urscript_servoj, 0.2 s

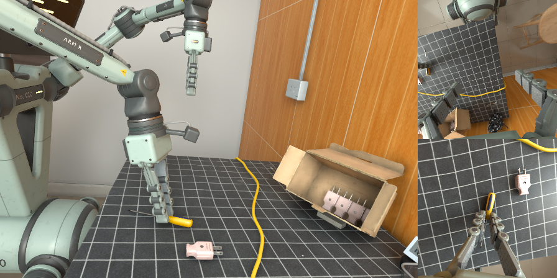R joints -24 133 20 118 108 -58 64, 511 -308 24, 24 -8 -97, -33 -94 0, 11. L joints 133 9 -111 66 -46 97 -128, 556 -2 221, 0 0 -100, 0 100 0, 116. Torso joints 157. Camera 524 -764 314, 13 95 -29, 99 -10 10
servoj([-0.4107, 2.3285, 0.3568, 2.0569, 1.8885, -1.0080, 1.1110]) # right
rq_move(231) # right
servoj([2.3259, 0.1607, -1.9391, 1.1580, -0.8102, 1.6955, -2.2374]) # left
rq_move(0) # left
set_torso([0.157])

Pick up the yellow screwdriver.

servoj([-0.3922, 2.3290, 0.3672, 2.0486, 1.9115, -1.0325, 1.0959]) # right
rq_move(255) # right
servoj([2.3113, 0.1775, -1.9340, 1.1577, -0.7871, 1.6791, -2.2003]) # left
rq_move(9) # left
